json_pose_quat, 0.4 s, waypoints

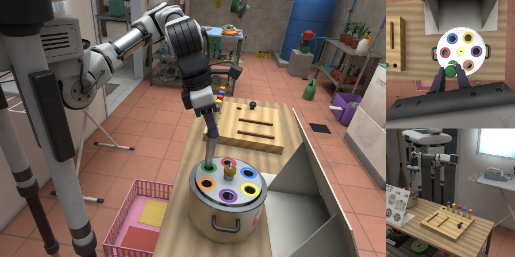R 399 -346 260, 23 -28 -93, -77 -64 0, 26. Base. Camera -50 -595 570, 70 48 -52, 60 -80 7
{"arm": {"position": [0.399, -0.346, 0.260], "rotation": [0.079, 0.890, -0.418, 0.167], "gripper": 0.026}, "base": [0.000, 0.000, 0.000]}

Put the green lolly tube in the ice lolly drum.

{"arm": {"position": [0.401, -0.347, 0.210], "rotation": [0.079, 0.890, -0.417, 0.168], "gripper": 0.016}}
